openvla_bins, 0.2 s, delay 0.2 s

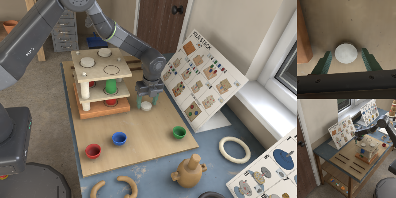R -8 20 1021, -13 74 66, 91 -18 38, 66. Base. Camera 724, 13 -74 -66

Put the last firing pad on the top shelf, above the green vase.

127 128 128 128 128 128 104 128 128 128
